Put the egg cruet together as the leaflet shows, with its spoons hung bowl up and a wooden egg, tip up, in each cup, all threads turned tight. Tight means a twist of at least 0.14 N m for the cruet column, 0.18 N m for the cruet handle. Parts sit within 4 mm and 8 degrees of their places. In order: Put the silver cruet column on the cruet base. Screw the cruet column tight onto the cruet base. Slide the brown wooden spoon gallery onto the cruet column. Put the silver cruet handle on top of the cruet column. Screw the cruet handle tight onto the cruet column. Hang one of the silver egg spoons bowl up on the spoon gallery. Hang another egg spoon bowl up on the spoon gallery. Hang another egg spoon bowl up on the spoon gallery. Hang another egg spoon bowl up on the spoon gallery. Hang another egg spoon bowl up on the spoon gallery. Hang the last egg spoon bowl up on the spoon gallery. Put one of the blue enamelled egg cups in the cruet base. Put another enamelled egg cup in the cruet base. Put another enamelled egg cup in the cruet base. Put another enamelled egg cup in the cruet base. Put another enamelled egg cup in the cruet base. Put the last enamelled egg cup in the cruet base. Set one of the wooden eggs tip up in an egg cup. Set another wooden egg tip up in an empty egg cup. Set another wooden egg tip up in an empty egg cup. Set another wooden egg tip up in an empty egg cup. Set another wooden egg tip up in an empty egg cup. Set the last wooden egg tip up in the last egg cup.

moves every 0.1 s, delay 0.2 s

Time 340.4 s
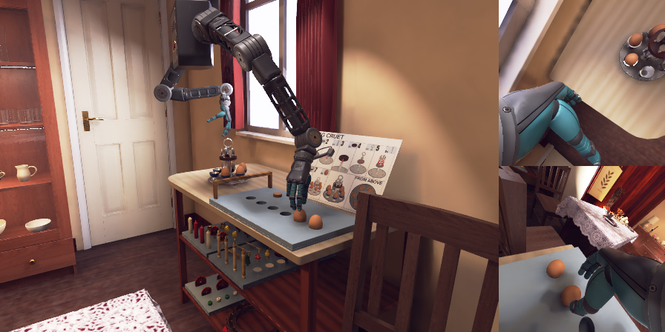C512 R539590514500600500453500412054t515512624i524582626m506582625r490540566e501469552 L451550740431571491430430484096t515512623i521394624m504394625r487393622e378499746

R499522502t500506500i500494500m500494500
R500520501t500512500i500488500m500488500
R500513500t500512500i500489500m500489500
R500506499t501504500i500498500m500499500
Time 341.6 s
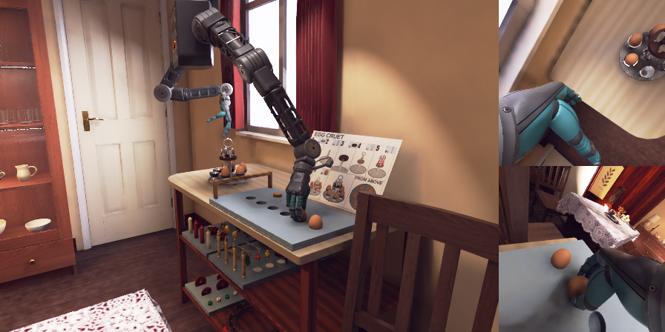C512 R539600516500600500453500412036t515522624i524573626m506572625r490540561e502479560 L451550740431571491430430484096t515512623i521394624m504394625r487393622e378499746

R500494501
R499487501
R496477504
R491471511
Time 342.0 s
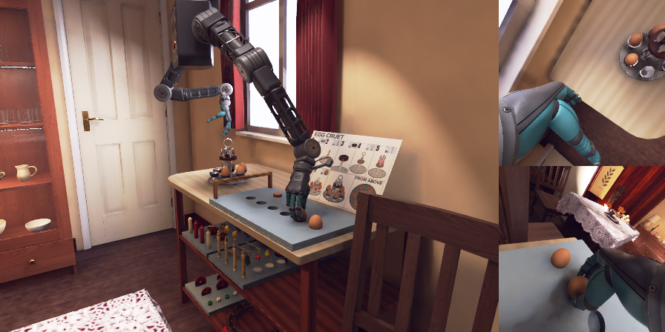C512 R539599516500600500453500412036t515521624i524572626m506572625r490541559e502477559 L451550740431571491430430484096t515512623i521394624m504394625r487393622e378499746

R483474524501501500500
R474481535
R468487543501502500500
R467489544
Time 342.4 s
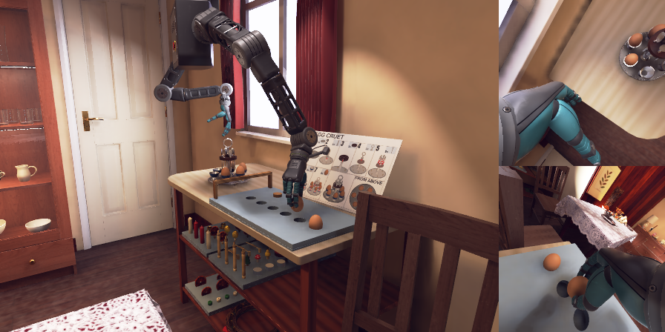C512 R536588521500600500453500412036t515521624i524572626m506572625r490541559e499464549 L451550739431571491430430485096t515512623i521394624m504394625r487393622e378499746

R467490545
R467490545500501501500
R467491545500502501500
R467491545500502500500
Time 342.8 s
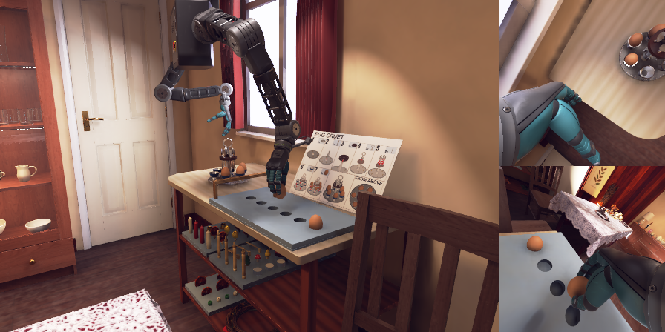C512 R524584537501600500452500413036t515521624i524572626m506572625r490541559e495457544 L451550740431571491430430485096t515512623i521394624m504394625r487393622e378499746

R467490545500502500500
R467490545e503502502
R467490545501501500500
R468490545501502500500
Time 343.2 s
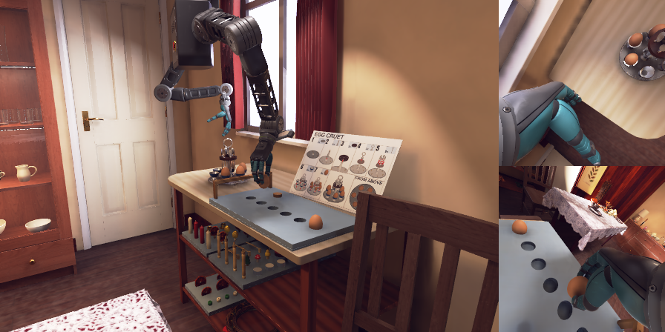C512 R511580556501600500450500414036t515521624i524572626m506572625r490541559e494456543 L451550740431571491430430484096t515512623i521394624m504394625r487393622e378499746

R467490544
R467491545500501501500
R467493545500502501500
R467496546
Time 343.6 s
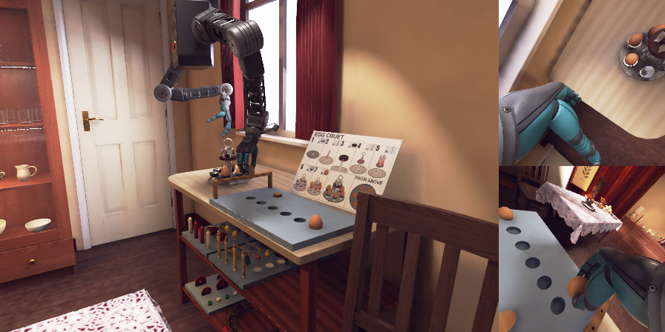C512 R498575575501600500448500415036t514521624i524572626m506572625r490541559e495459545 L451550740431571491430430485096t515512623i521394624m504394625r487393622e378499746

R467500546500501500500
R466503546500501500500e507534525
R466505546500502500500e506535529
R467506545
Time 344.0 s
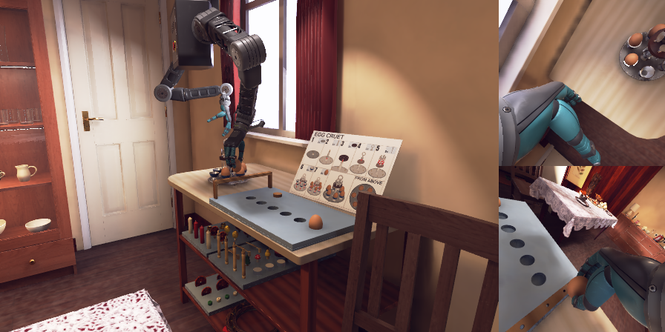C512 R483573597500600500446500416036t514521624i524572626m506572625r490541559e498470552 L451550740431571491430430484096t515512623i521394624m504394625r487393622e378499746

R467506545500502500500
R467506545
R467505545501501500500
R466505545501501501500
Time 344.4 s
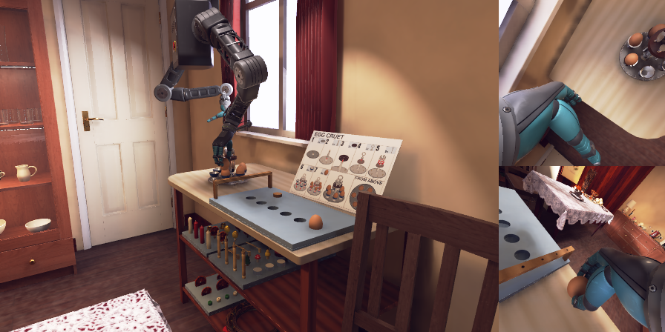C512 R471575614500600500444500417036t514521624i524572626m506572625r490541559e499485565 L451550740431571491430430484096t515512623i521394624m504394625r487393622e378499746

R467506546500502501500
R468506547500502500500
R470505548
R473505548501501500500
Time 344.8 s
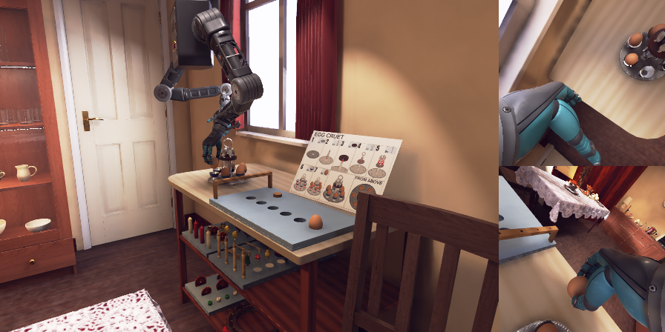C512 R456578635500600500442500418036t514521624i524572626m506572625r490541559e495499581 L451550740430571491430430484096t515512623i521394624m504394625r487393622e378499746

R480506551500502500500
R489506552500502500500
R506506551
R521507545501501500500
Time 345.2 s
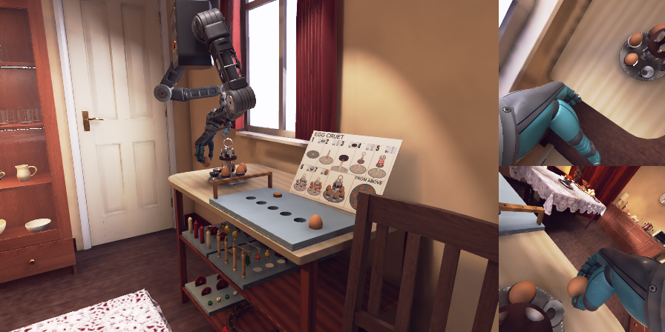C512 R446580653500600500441500419036t514521624i524572626m506572625r490541559e489509600 L451550740430571491430430484096t515512623i521394624m504394625r487393622e378499746

R530511535
R530515526500501500500
R521516515500501500500
R511514508
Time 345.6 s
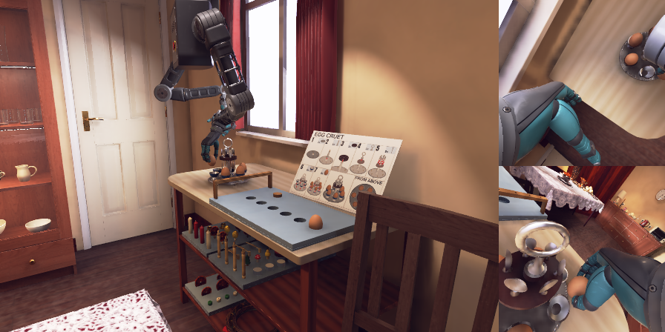C512 R452584675500600500439500420036t514521624i524572626m506572625r490541559e488510617 L451550740431571491430430484096t515512623i521394624m504394625r487393622e378499746

R503509502
hold
hold
hold
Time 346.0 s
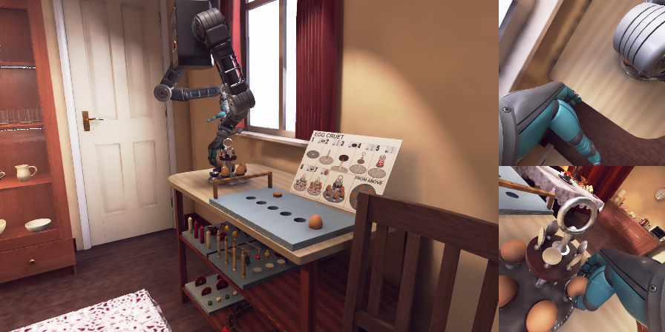C512 R458589679500600500439500421036t514521624i524572626m506572625r490541559e489509622 L451550740431571491430430484096t515512623i521394624m504394625r487393622e378499746

R498501499
R496503499
R496506499
R498508499
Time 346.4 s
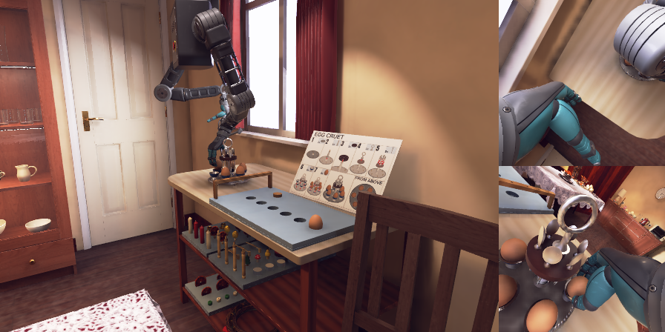C512 R457590679500600500439500421036t514521624i524572626m506572625r490541559e489510622 L451550740431571491430430484096t515512623i521394624m504394625r487393622e378499746

R500508500
R500506500
hold
R500501500
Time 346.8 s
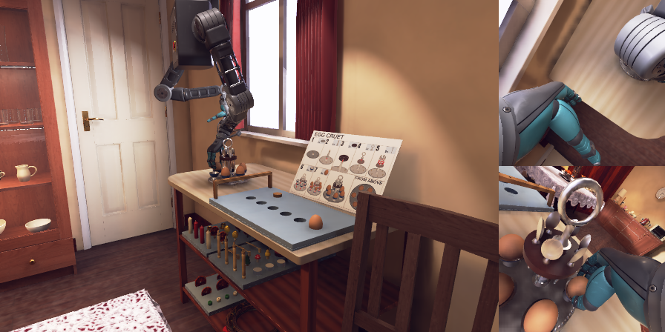C512 R457593679500600500439500421036t514521624i524572626m506572625r490541559e488510622 L451550740431571491430430484096t515512623i521394624m504394625r487393622e378499746

hold
hold
R500500500500502500500t500504499i500497499m500498499
R500500500500503500500t500501500i500499500m500499500
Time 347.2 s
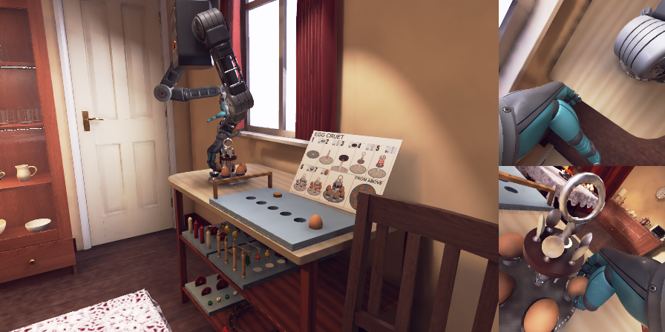C512 R457593679500600500439500421036t514521624i524572626m506572625r490541559e488510623 L451550740431571491430430484096t515512623i521394624m504394625r487393622e378499746

Rt500499500i500501500m500501500
Rt500497500i500504500m500504500
Rt500495500i500506500m500506500
Rt501492500i500508500m500508500r500499503
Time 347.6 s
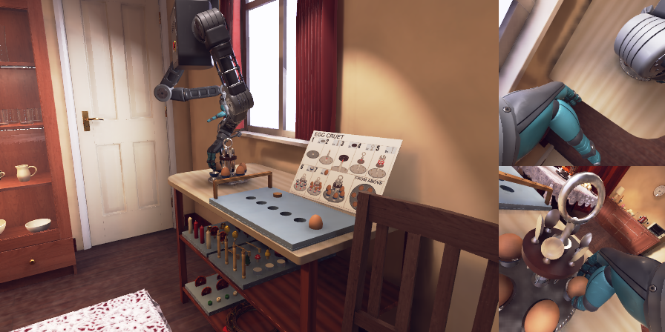C512 R457593679500600500437500423038t514520624i524573626m506572625r490541559e488510622 L451550740431571491430430484096t515512623i521394624m504394625r487393622e378499746

Rt501494500r500499505
Ri500503500r500499505
R500499500m500502500r500500504
R500493500
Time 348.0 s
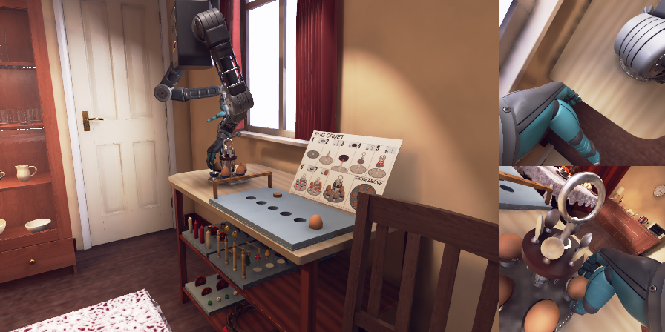C512 R457593679500600500437500423052t515513624i524581626m506580625r490540562e488510622 L451550740431571491430430484096t515512623i521394624m504394625r487393622e378499746

R500486500
R498475498500499500500
R494468495500498500500
R484471488500496500500
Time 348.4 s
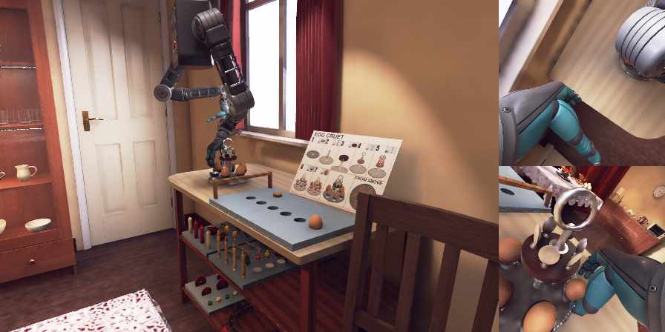C512 R457589679500600500437500423055t515512624i524581626m506582625r490540566e488510621 L451550740431571491430430484096t515512623i521394624m504394625r487393622e378499746

R475480479500495500500
R470490467499494500500e492504477
R474496458499494500500e500500474
R488499451500494500500e514493471
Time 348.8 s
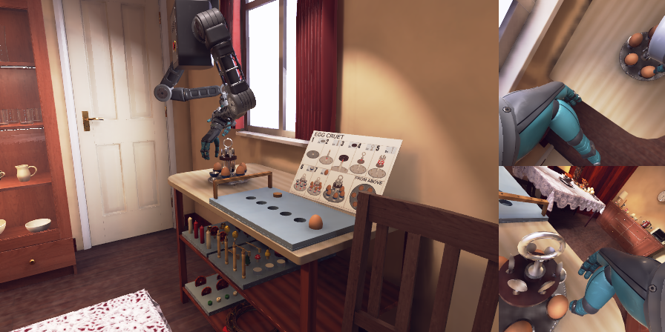C512 R449579673500600501441501419055t515512624i524581626m506582625r490540566e490510616 L451550740431571491430430484096t515512623i521394624m504394625r487393622e378499746

R505499448500494500500
R518499447499494501500
R524499449499494501500
R530500452500493500500
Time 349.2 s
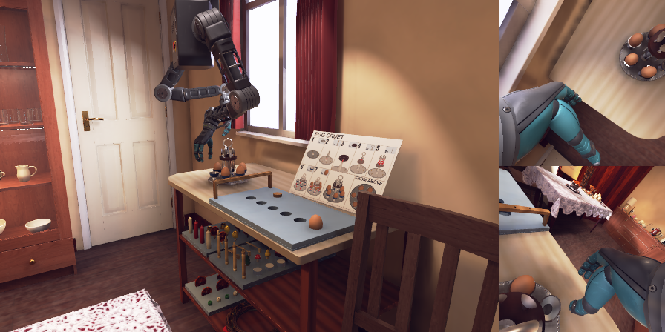C512 R445578652501600500449501414055t515512624i524582626m506582625r490540566e493507603 L451550740431571491430430485096t515512623i521394624m504394625r487393622e378499746

R533500453500493500500
R533499453499493500500
R534499454499493500500
R534499455500494500500
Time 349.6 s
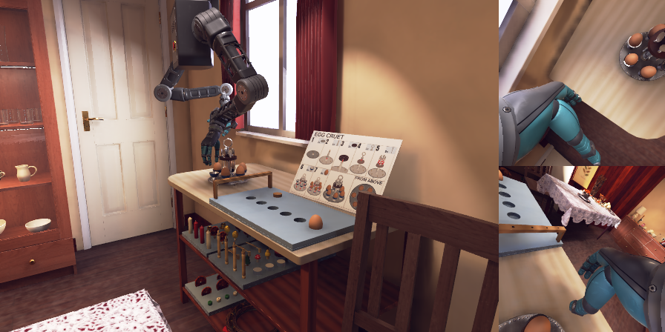C512 R457578632500600500458500409055t515512624i524582626m506582625r490540566e501498585 L451550740431571491430430485096t515512623i521394624m504394625r487393622e378499745

R534499454500494500500
R534499454500494500500
R533500454500493500500
R533499454500493500500
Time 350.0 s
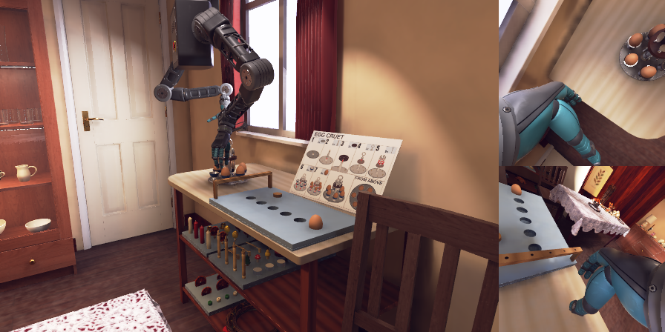C512 R469577615500600500465500406055t515512624i524582626m506582625r490540566e505485570 L451550740431571491430430485096t515512623i521394624m504394625r487393622e378499745

R533499454499493500500
R534500454499494500500
R534501454500494500500
R534501454500493500500
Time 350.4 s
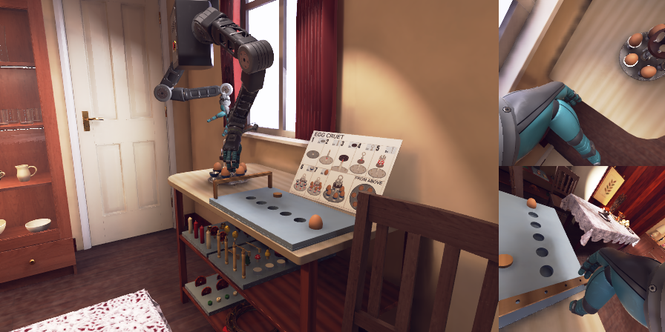C512 R484577593500600500476500403055t515512624i524582626m506582625r490540566e504471556 L451550740431571491430430485096t515512623i521394624m504394625r487393622e378499746

R534501454500493499500
R534502455500494499500
R533502454500494500500
R534503454500493500500
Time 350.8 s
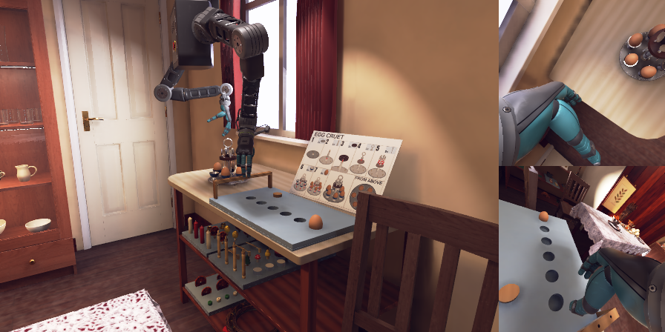C512 R498578573500600500485500401055t515512624i524582626m506582625r490540566e499459547 L451550740431571491430430485096t515512623i521394624m504394625r487393622e378499745

R534503454500493500500
R534503454500493500500
R533502454500494499500
R533502454500494499500
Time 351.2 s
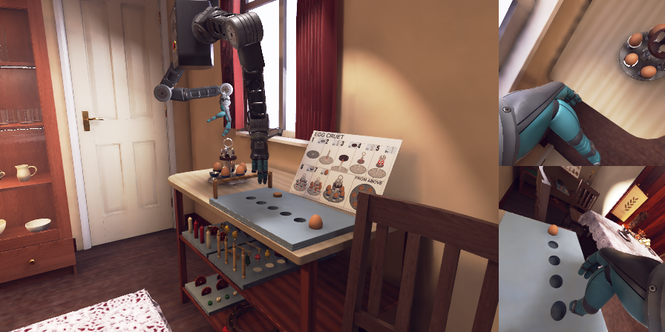C512 R512579553499600500494500400055t515512624i524582626m506582625r490540566e495452543 L451550740431571491430430484096t515512623i521394624m504394625r487393622e378499746

R533502454500494500500
R534503455499493500500
R534503455499493500500
R533503455500493500500
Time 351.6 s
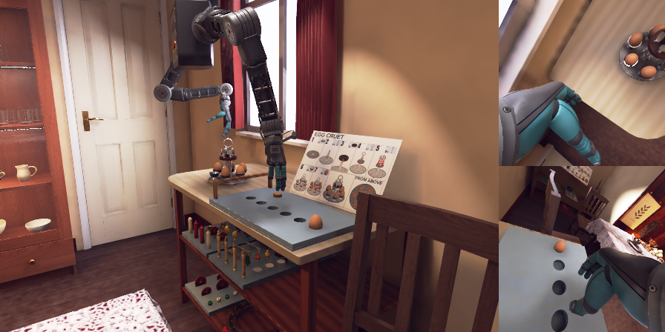C512 R525580534500600501503501400055t515512624i524582626m506582625r490540566e493449541 L451550740431571491430430484096t515512623i521394624m504394625r487393622e378499746

R533502454500494500500
R533503454500494499500
R532505457500494499500e515516512
R526512465500494500500
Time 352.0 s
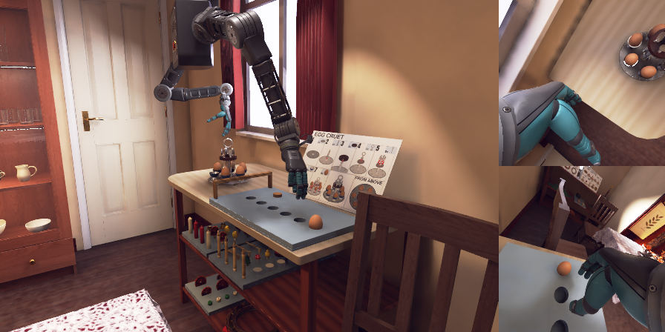C512 R539581514499600500513500401055t515512624i524582626m506582625r490540566e495452543 L451550740431571491430430484096t515512623i521394624m504394625r487393622e378499746

R520518475499495500500
R510520487499497500500
R504517495
R501510498
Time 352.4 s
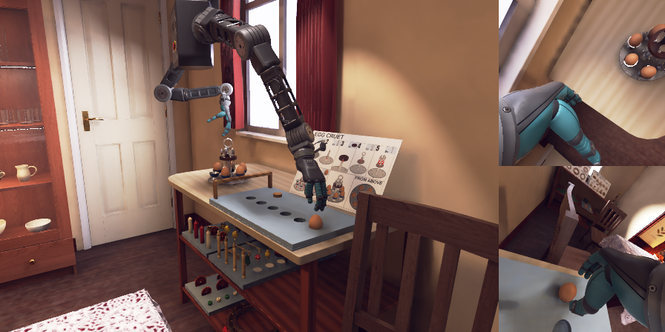C512 R549587501500600500521500402055t515512624i524582626m506582625r490540566e501461549 L451550740431571491430430484096t515512623i521394624m504394625r487393622e378499746

hold
hold
hold
R499505501
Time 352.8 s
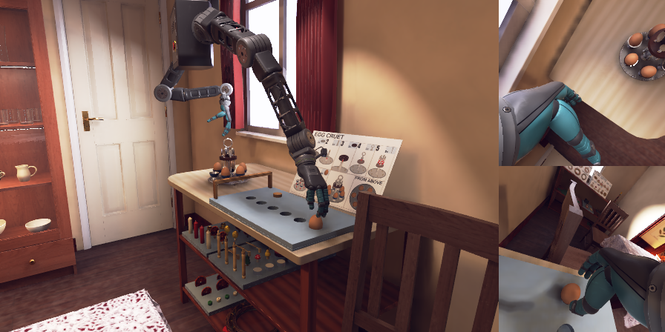C512 R549590500500600500521500402055t515512624i524582626m506582625r490540566e503467553 L451550740431571491430430484096t515512623i521394624m504394625r487393622e378499746

R499510501
R499517501
R500521500t500507500i500494500m500494500
R500520500t500513500i500488500m500488500
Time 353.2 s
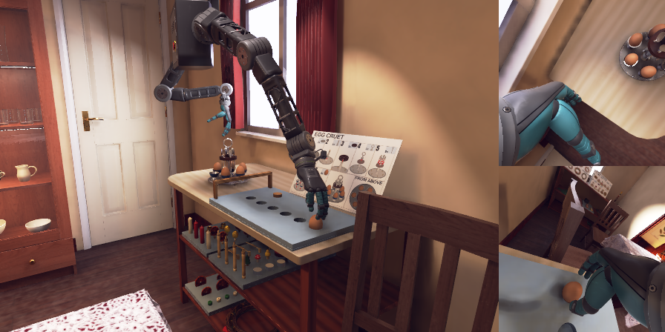C512 R549593500500600500521500402055t515512624i524582626m506582625r490540566e503469554 L451550740431571491430430484096t515512623i521394624m504394625r487393622e378499746

R500514500i500489500m500488500
R500506499t500504500i500498500m500499500
R500502500t500504499i499499499m500501499r500500497
Rt501507499i499496499m500498499
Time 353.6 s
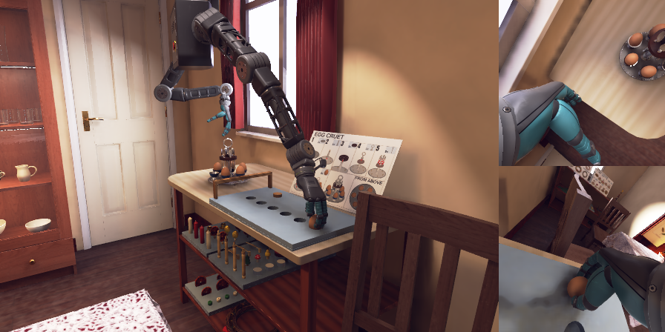C512 R549599500500600500521500402036t515521624i524573626m506572625r490540566e502480561 L451550740431571491430430484096t515512623i521394624m504394625r487393622e378499746

Rt501506499r500500497
Rr500500497
hold
Rr500501498
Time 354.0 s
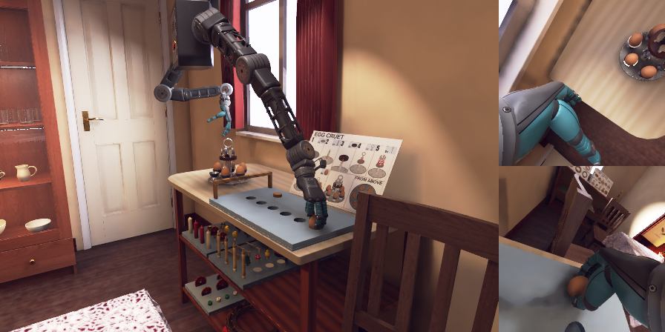C512 R549600500500600500521500402036t515522624i523573625m506572625r490540563e502481562 L451550740431571491430430484096t515512623i521394624m504394625r487393622e378499746

hold
hold
R500494501
R500486501
R498474502
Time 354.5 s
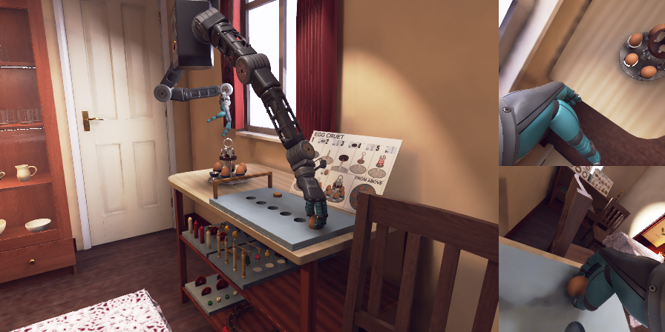C512 R549600500500600500521500402036t515522624i524573625m506572625r490541560e502481562 L451550740431571491430430484096t515512623i521394624m504394625r487393622e378499746

R493467508
R483470521500501500500
R475479534
R470487543501501500500
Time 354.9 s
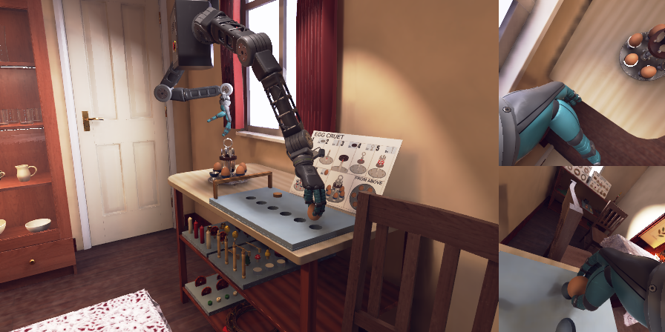C512 R548591502500600499521499402036t515522624i524573625m506572625r490541560e503466552 L451550740431571491430430485096t515512623i521394624m504394625r487393622e378499746

R468490546501501500500
R467491547501501500500
R467492548501501500500
R466493548
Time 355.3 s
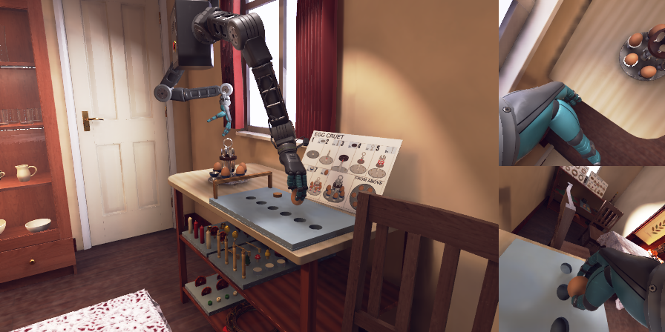C512 R537583518500600499520499402036t515522624i524573625m506572625r490541560e496453543 L451550740431571491430430485096t515512623i521394624m504394625r487393622e378499746

R466493547500502500500
R466492547
R467492547
R467492547501501501500e504504503
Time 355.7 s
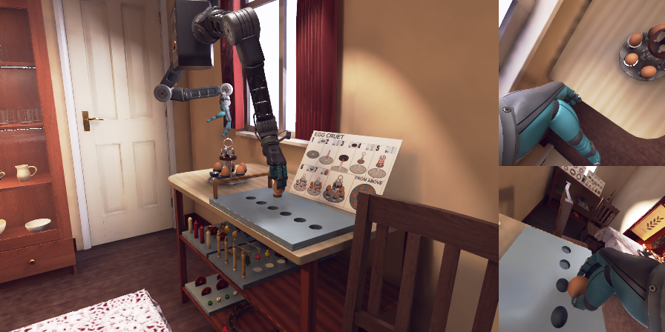C512 R522580541501600500517499402036t515522624i524573625m506572625r490541560e492449541 L451550740431571491430430484096t515512623i521394624m504394625r487393622e378499746

R467492548e508507506
R467492548500501500500
R466493547500502500500
R466493547
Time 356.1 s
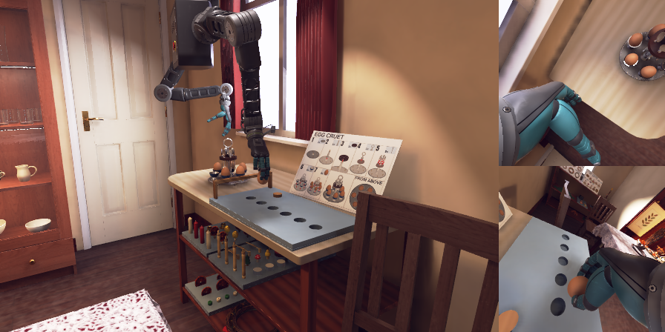C512 R508576561500600500516500401036t515522624i524573625m506572625r490541560e493451542 L451550740431571491430430484096t515512623i521394624m504394625r487393622e378499746

R467492547
R467493548500501500500
R467495548
R467498548500501500500
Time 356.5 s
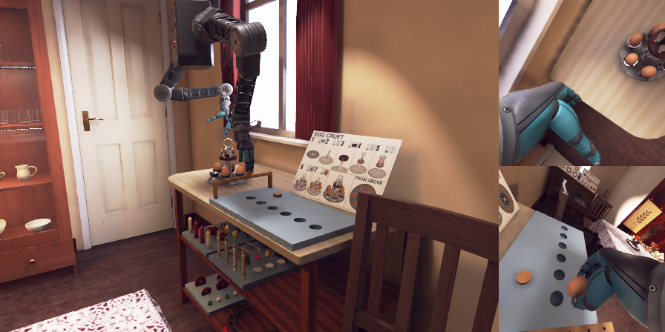C512 R496573578501600500515500401036t515522624i524573625m506572625r490541560e498458546 L451550740431571491430430484096t515512623i521394624m504394625r487393622e378499746

R467501547500501501500e512539533
R466503547500502501500e509541537
R467504547e504542540
R466505548501501500500e503540546
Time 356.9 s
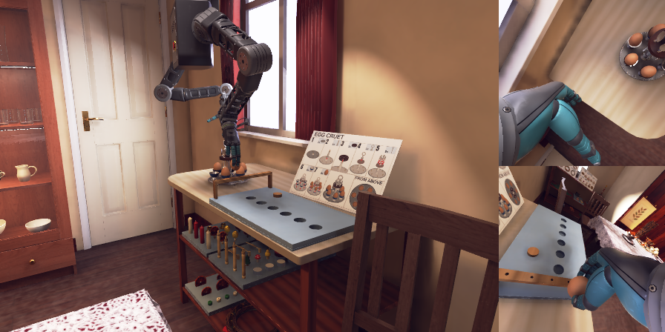C512 R481572601500600500513500401036t515522624i524573625m506572625r490541560e503473557 L451550740430571491430430484096t515512623i521394624m504394625r487393622e378499746

R466506548501501500500e507536555
R467506548e510531564
R469505548500501500500e505527565
R471505550e500523565
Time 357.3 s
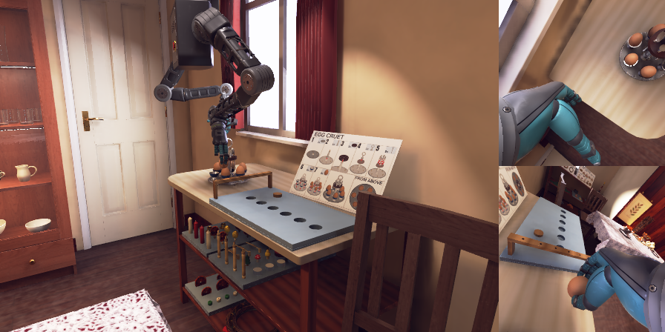C512 R468574621500600500511500401036t515522624i524573625m506572625r490541560e506490576 L451550740431571491430430484096t515512623i521394624m504394625r487393622e378499746

R475506551500502501500e493519560
R482508554e492513560
R488512553e488510554
R493520545500501500500e485509542
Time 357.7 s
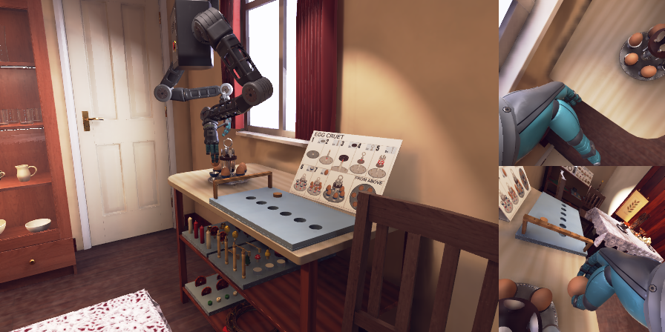C512 R457577643500600500509500400036t515522624i524573625m506572625r490541560e507500603 L451550740430571491430430484096t515512623i521394624m504394625r487393622e378499746

R495527532e482509527
R498525517e483508512
R500518507e488506503
R500510501
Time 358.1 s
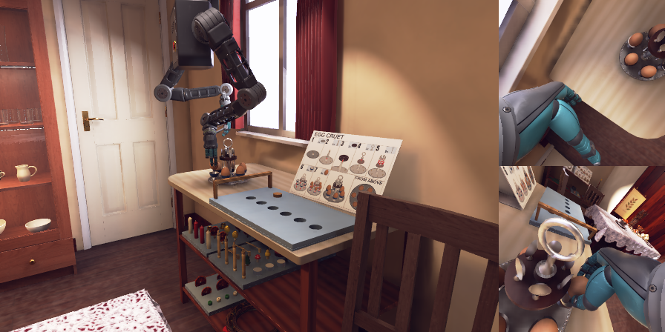C512 R454586660500600499508499400036t515522624i524573625m506572625r490541560e501504622 L451550740430571491430430484096t515512623i521394624m504394625r487393622e378499746

hold
hold
hold
R500502499
R499504499
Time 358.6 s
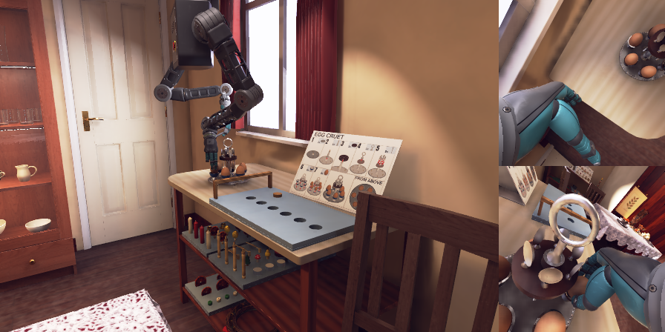C512 R454590661500600500508500400036t515522624i524573625m506572625r490541560e498506623 L451550740431571491430430484096t515512623i521394624m504394625r487393622e378499746

R499506499
R499507499
R500507499
R500505499t499506499i500496499r499500499
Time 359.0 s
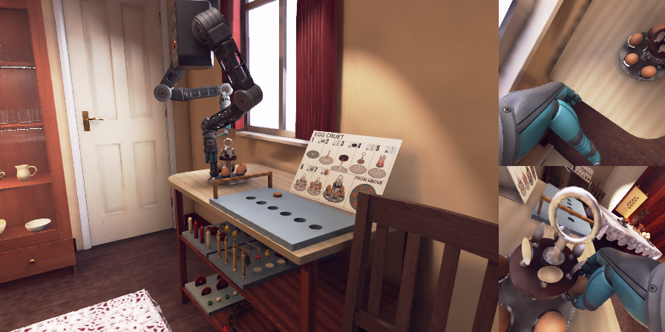C512 R454591660500600500508500400036t515522624i524573625m506572625r490541560e497506623 L451550740431571491430430484096t515512623i521394624m504394625r487393622e378499746

R500503500
hold
hold
hold
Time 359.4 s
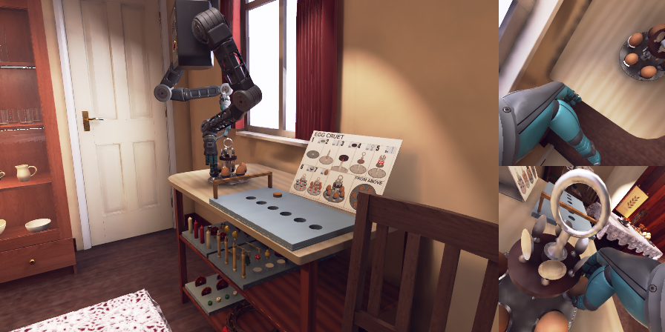C512 R454593660500600500508500400035t514522624i524573625m506572625r490541559e496506623 L451550740431571491430430484096t515512623i521394624m504394625r487393622e378499746

R500500500500502500500t501503500i500498500m500499500
R500500500500503500500t501500500i500500501m500499500
Rt500498500i500502500m500502500
R500500500500501500500t500496500i500504500m500504500
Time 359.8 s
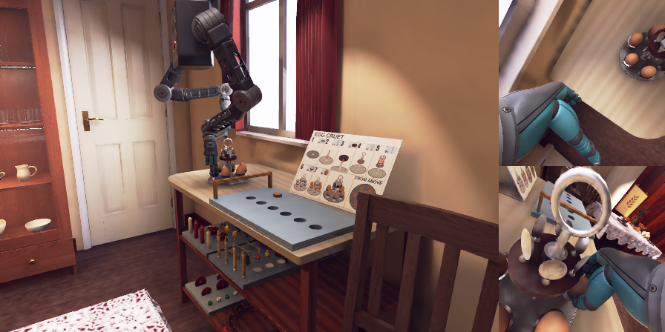C512 R454593660500600500506500400036t514521624i524573625m506572625r489541559e496506623 L451550740431571491430430484096t515512623i521394624m504394625r487393622e378499746

Rt500491500i500508499m500509500r500500502
Rt500493500m500507500r500499504
Ri500504500r501499505
Rt501499500r501499504
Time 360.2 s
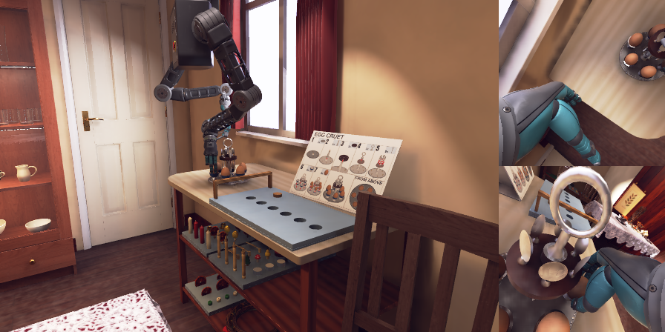C512 R454593660500600500505500400045t514517624i524577625m506577625r489541559e496506623 L451550740431571491430430484096t515512623i521394624m504394625r487393622e378499746

R500496500r500500503
R500491500
R499482500r500500501
R497472499t500498500i500502500m500502500
